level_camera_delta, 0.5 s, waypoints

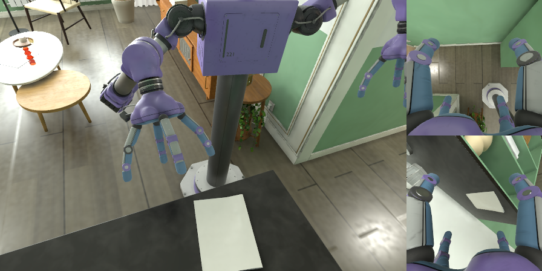R -56 517 391, 28 71 -65, 92 0 39, 195, tips 0 -110 179, 110 0 179, 0 110 179, -110 0 179. L 663 457 657, 22 89 -40, -47 -26 -84, 195, tips 0 110 179, 110 0 179, 0 -110 179, -110 0 179. Camera 1722, 4 73 69, 100 -5 0

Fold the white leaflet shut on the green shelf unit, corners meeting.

done
